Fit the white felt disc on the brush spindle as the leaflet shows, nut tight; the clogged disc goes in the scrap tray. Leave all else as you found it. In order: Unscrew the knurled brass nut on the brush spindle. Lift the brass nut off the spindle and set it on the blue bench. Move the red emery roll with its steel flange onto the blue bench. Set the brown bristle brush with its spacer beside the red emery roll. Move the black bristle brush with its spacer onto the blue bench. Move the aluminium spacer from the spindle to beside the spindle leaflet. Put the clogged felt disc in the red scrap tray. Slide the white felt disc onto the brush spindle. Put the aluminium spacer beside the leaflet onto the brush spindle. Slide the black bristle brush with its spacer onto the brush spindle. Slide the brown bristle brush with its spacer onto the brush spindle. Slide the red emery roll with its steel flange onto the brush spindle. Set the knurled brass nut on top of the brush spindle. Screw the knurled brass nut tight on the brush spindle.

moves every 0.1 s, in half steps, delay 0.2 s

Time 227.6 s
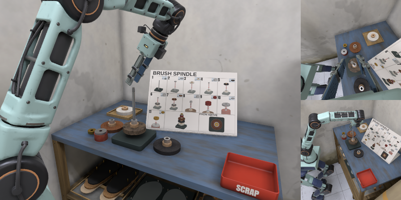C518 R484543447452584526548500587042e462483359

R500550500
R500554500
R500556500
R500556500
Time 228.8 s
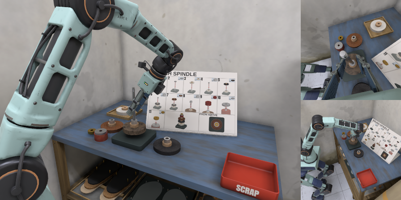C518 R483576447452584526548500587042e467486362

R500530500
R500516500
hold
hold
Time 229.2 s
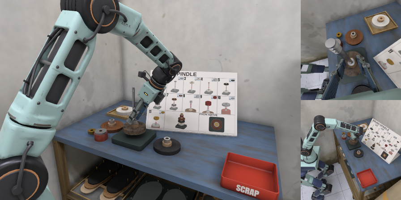C518 R483585447452584526548500587042e469488364

R500500500500500500479
hold
hold
hold
hold
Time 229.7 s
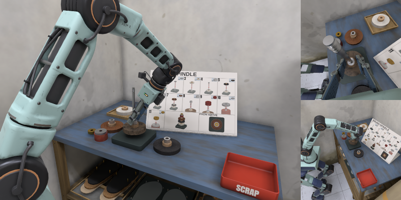C518 R483585447452584526548500587036e470488365

hold
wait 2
R500488500
R500472500
R498446499
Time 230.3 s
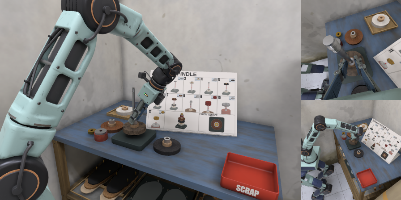C518 R483585447452584526549500587025e469488365

R500424500
R500408500
R500400500
R500396500
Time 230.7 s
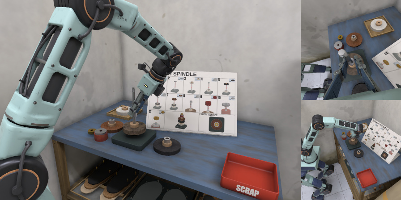C518 R483574447452584527549500587025e466486362

R500398500
R500402500
R504410501
R522424505500508500500
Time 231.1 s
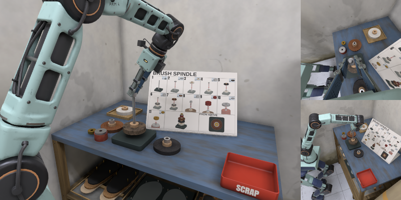C518 R483552447453584527549500587025e463483359

R543444508500516500500
R567468510500522503500
R583490513500524503500
R595502515502526501500
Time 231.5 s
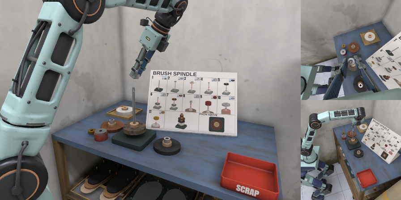C518 R488535447455584529554500584025e464484360

R599508516501530498500
R592526512501532498500
R579548512501534498500
R558572510501534498500
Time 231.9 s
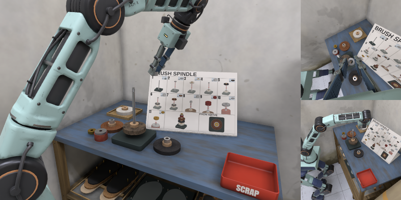C518 R508534450460584537569501572025e473490364

R536588507500534500500
R519598503500532500500
R512604502500530497500
R507602501500528497500e479488497
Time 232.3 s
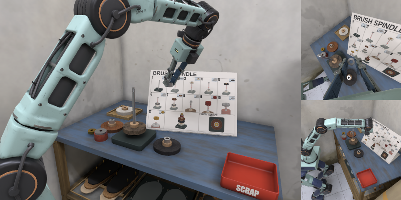C518 R521549453470584546585501553025e475490363

R507602501498528499500
R510604501498530499500
R510604501500530500500
R507602501500528500500
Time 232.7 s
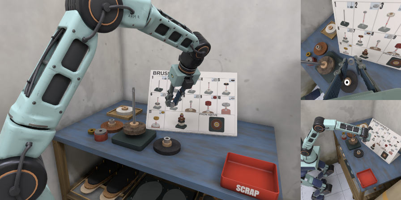C518 R523571453481584551594500533025e472488362

R507598501500526500500
R506586502500522500500
R506568500500518497500
R503544500
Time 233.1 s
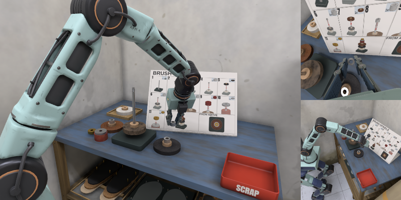C518 R525594453492584554599501513025e474490364

R500524500500502500500
R500512500
R500504500
hold
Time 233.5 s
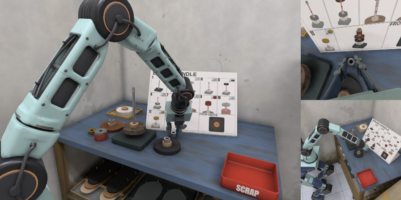C518 R526604453498584555600500505025e477493366

hold
R500500500500500500517
hold
hold
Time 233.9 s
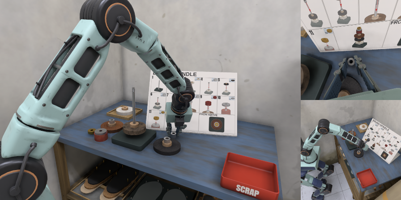C518 R526605453497584555600500505025e477493366

hold
R500492500
R500482500
R494470498500496500513
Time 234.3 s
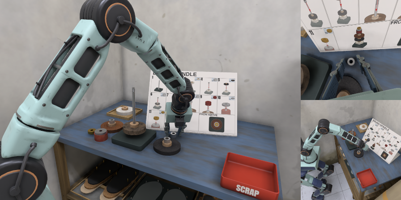C518 R526605453497584555600500505042e477493366

R487464494500488500500
R478464492500480500500
R469472490500472500500
R464476487500466500500
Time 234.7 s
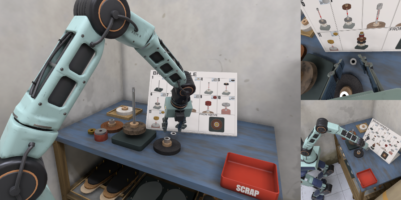C518 R524598452494584554599500510055e475491364

R462478486500466500500
R462480486499466502500
R460482485499464502500e497500500
R462480486500464500500
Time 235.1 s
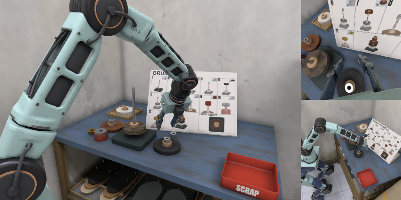C518 R516593449482584552594500534055e474489361

R461478488500464500500
R460480485499464502500
R462480486499464502500
R460480485500464500500
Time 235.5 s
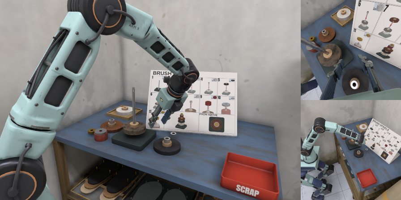C518 R507588446469584544581500558055e473489361

R460480485500464500500
R463480485500466500500
R466482487499468502500
R474484491499474502500
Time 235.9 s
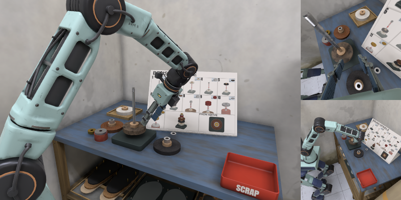C518 R499584443458584534563500578055e473489361

R482490493500482500500
R490496497
R496498499500496500500
hold
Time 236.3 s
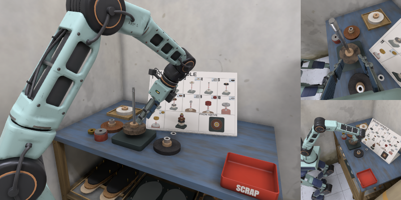C518 R494581441453584527549500587055e473489361

hold
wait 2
R495504503
R486510507
R477516512
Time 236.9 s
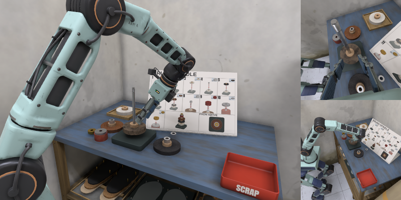C518 R493581441453584526548500588055e473489362

R470522517
R469524518
R472524518
R476518513502502501500
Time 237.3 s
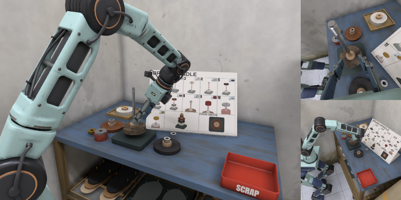C518 R489584443452584526548500588055e472489363

R482512509
hold
R499502502
R500500500500500500475
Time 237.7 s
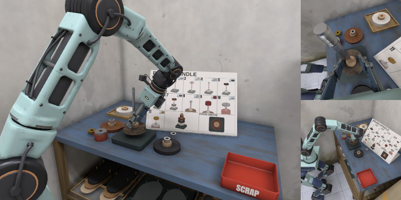C518 R484588446452584527548500587055e472489364

hold
hold
hold
hold
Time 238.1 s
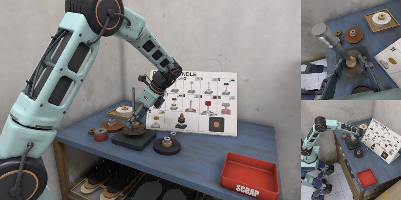C518 R483588446452584527548500587050e472489364

hold
hold
hold
R500492500500500500496
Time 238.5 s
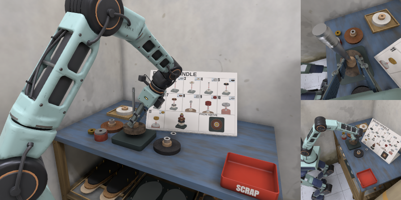C518 R483588446452584527548500587035e472489364

R500482500
R500464500
R500450500
R500442500
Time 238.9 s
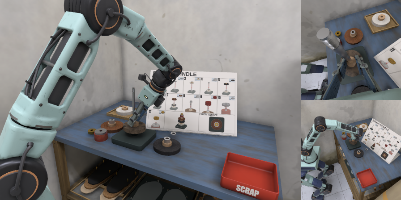C518 R483587446452584527549500587033e471489364

R499446502
R499460502
R500476500
R500488500
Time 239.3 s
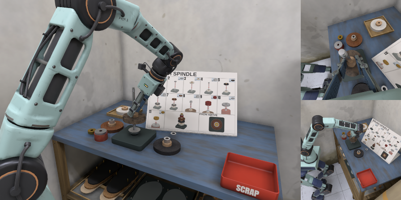C518 R483575447452584527548500587033e468486361

hold
hold
hold
hold
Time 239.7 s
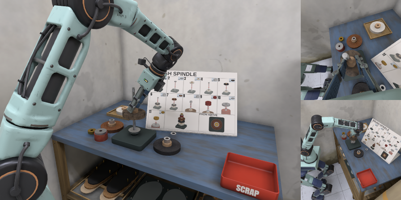C518 R483572447452584527548500587033e467486361

R500488500
R500470500
R500442500
R500418500
R500404500500500500500
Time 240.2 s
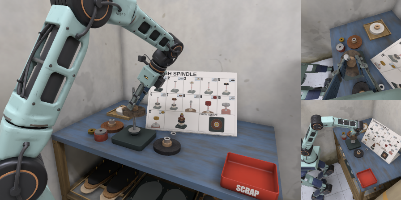C518 R483567447452584527548500588033e466485360

R499398502
R499400502
R500408500
R500432500502508501500
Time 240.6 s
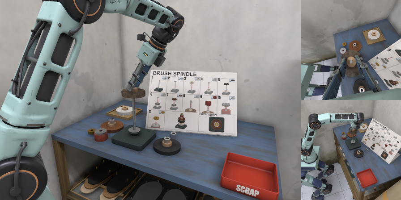C518 R483546447453584526548500588033e463484358

R500454500500516500500
R503466500500522500500
R507474498500526500500
R516484490502522501500
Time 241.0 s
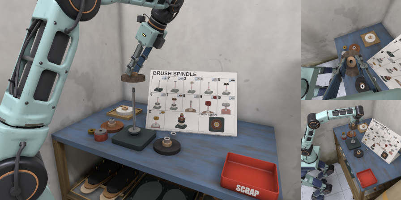C518 R483533447455584530555500584033e462483357

R527492481500516500500
R550496466500514500500
R570498452499514502500
R582500444499516502500
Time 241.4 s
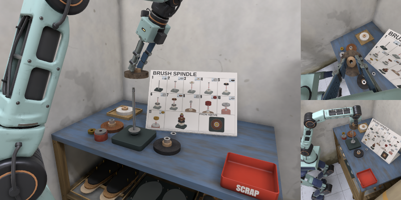C518 R488529444460584537567500574033e458480353

R587502440500516500500
R587500438500516500500
R590500437498518499500
R589500439498518499500
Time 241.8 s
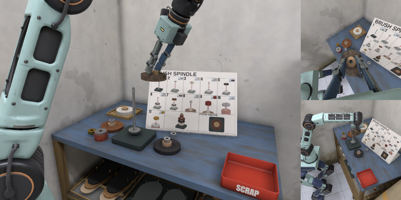C518 R506529431464584541576500566033e461481350

R590500437498518499500
R589500439500518500500
R589500439500518500500
R589500439500516500500
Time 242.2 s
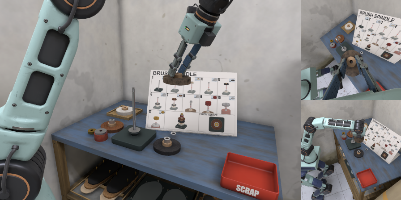C518 R526529418470584545584500555033e467483348

R589500439500516500500
R589502439500518500500
R587502438500518497500
R586508439500518497500
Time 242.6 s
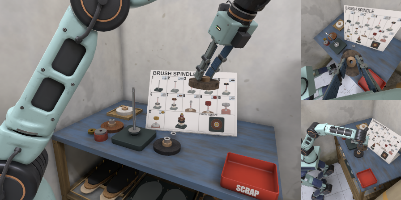C518 R545529405475584549590501544033e478488346

R585518441500520500500
R582536444500520500500
R575554449500518500500e536532489
R561574460500518500500
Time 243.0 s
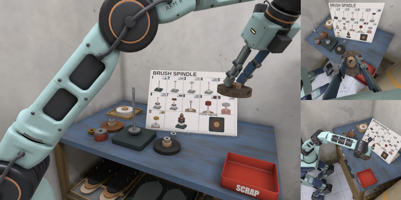C518 R564532391483584552595501531033e490496342

R546588471500516500500
R528598482498514499500
R516604490498512499500
R505604497500510497500
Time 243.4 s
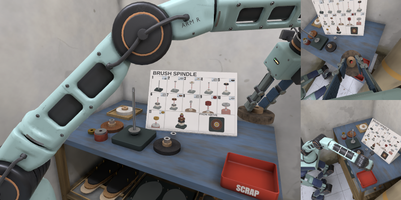C518 R576549383489584554598501519033e496501339

R501604498498510499500
R498598499498510499500
R500590500498508499500
R500564500
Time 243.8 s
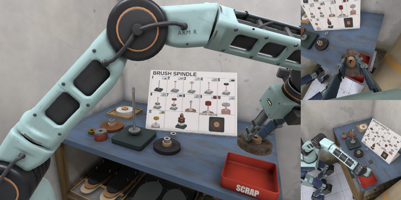C518 R577572382494584554599500511033e495499339

R500540500500502500500
R498516499
hold
R499498502
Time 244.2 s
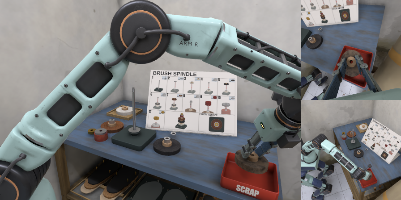C518 R577585382496584554600500507033e496500339

hold
R500500500
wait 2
R500512500
R502526501
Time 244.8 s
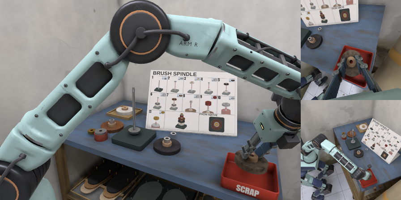C518 R577585382496584554600500508033e496500339

R502544501
R502552501
R502546501
R502532501
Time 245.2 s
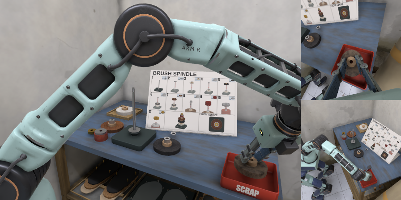C518 R577590382496584554600500508033e498502339

R500520500
R498516499
hold
hold
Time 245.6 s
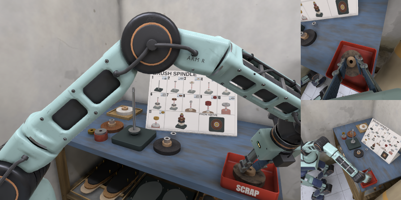C518 R577598383496584554600500507033e500504339

hold
R502500501500500500521
hold
R500500500
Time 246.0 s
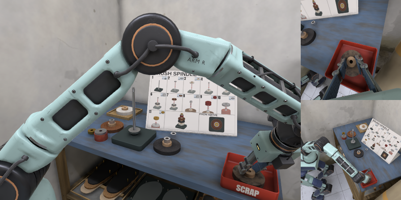C518 R577599383496584554600500507033e500504339

hold
hold
hold
R500494500
R500482500
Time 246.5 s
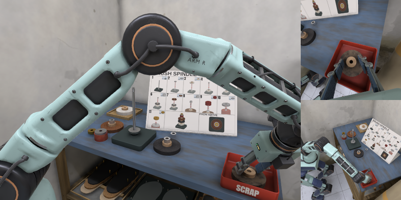C518 R577599383496584554600500507054e500505339

R499458502e487486510
R497432503
R491412511500502500500
R484404518
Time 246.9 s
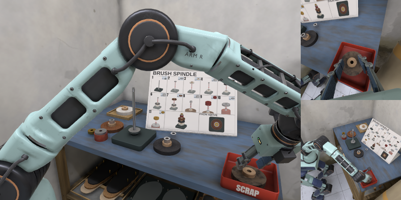C518 R577593383496584554600500507054e499503339

R479400524500502500500
R478400526500502500500
R478400529500502500500
R478398529500502500500
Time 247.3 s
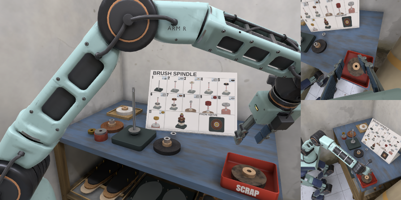C518 R574572387497584554600500506054e491496341

R477402527500502503500
R475404529502502501500
R472406536500502500500
R464412543500504500500
